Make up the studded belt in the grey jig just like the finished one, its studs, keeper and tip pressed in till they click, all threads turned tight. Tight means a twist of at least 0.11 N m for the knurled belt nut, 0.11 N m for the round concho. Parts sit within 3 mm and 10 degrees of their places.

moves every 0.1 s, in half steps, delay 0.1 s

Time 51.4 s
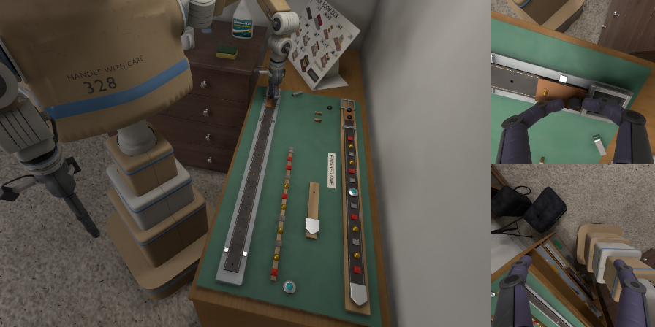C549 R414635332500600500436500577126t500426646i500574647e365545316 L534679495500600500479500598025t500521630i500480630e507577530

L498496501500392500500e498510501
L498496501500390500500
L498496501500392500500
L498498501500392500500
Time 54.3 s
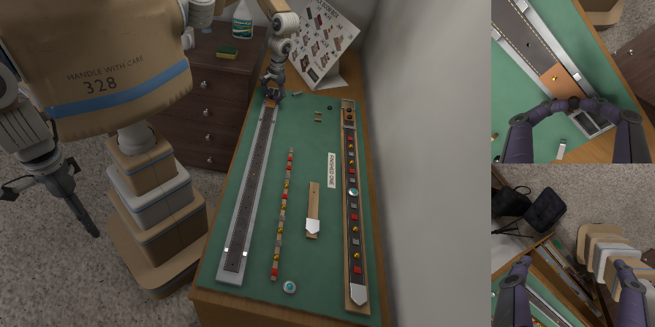C549 R414635332500600500436500577126t500426646i500574647e366545316 L534679495500600500439500579013t500516630i500487630e508578530

L496496500500602500500
L496498500500602500500e502500499
L497498502500602500500
L497496502500600500500
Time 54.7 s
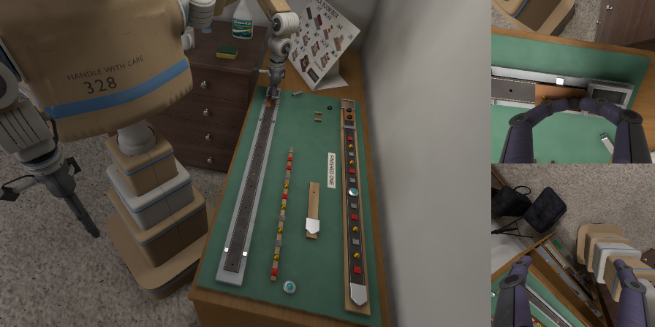C549 R414635332500600500436500576126t500426646i500574647e366545316 L534679495500600500512500599013t500516630i500487630e508577529

L498498501499600498500
L498498501499602498500e500500500
L498496501502604499500
L498498501502600499500
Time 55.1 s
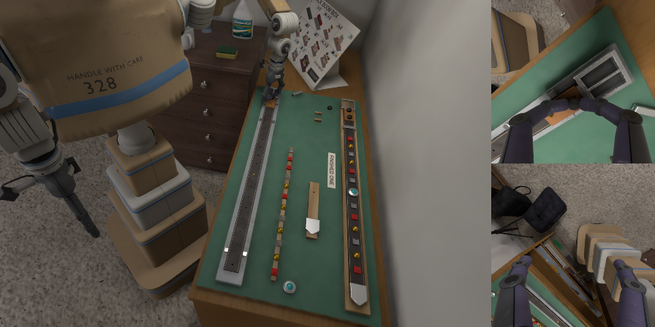C549 R414635332500600500436500577126t500426646i500574647e365545316 L534679495500600500578500562013t500516630i500487630e508576529

L498498501500602500500
L498498501500602500500
L498498501500602500500e502500499
L498498501500604500500
